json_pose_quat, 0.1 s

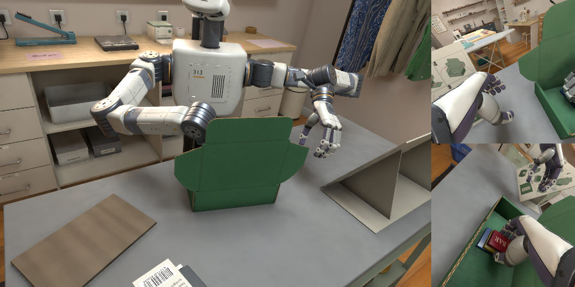R 552 29 42, 0 0 -100, -13 99 0, 41, tips 15 18 124, 21 75 125, 4 75 125, -13 75 122, -27 72 109. L 535 261 138, 22 -33 -92, -95 -27 -14, 55, tips 15 -12 124, 21 -82 125, 4 -82 125, -13 -82 121, -28 -85 110. Base. Camera 1174 -130 562, -83 15 -54, 11 99 10
{"right": {"position": [0.552, 0.029, 0.042], "rotation": [0.002, -0.064, 0.998, -0.001], "gripper": 0.041, "thumb": [0.015, 0.018, 0.124], "index": [0.021, 0.075, 0.125], "middle": [0.004, 0.075, 0.125], "ring": [-0.013, 0.075, 0.122], "little": [-0.027, 0.072, 0.109]}, "left": {"position": [0.535, 0.261, 0.138], "rotation": [0.063, 0.773, -0.601, 0.194], "gripper": 0.055, "thumb": [0.015, -0.012, 0.124], "index": [0.021, -0.082, 0.125], "middle": [0.004, -0.082, 0.125], "ring": [-0.013, -0.082, 0.121], "little": [-0.028, -0.085, 0.110]}, "base": [0.000, 0.000, 0.000]}

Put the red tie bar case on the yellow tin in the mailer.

{"right": {"gripper": 0.056, "thumb": [0.015, 0.011, 0.124], "index": [0.021, 0.083, 0.125], "middle": [0.004, 0.082, 0.125], "ring": [-0.013, 0.082, 0.122], "little": [-0.027, 0.081, 0.109]}, "left": {"index": [0.021, -0.081, 0.125]}}
